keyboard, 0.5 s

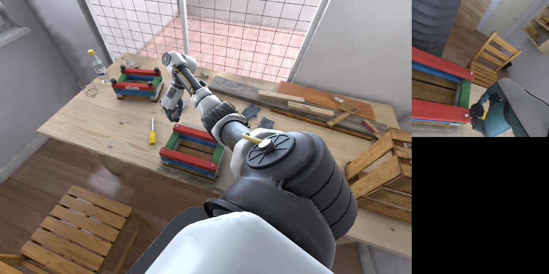R -134 594 539, 0 100 0, -63 0 -77, 14, tips 14 26 124, 15 65 125, 7 45 63, -10 43 56, -22 42 51. Base. Head -51 54. Camera 793, 0 81 59, 100 0 0

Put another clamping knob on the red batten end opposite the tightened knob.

> a3 f34 x14
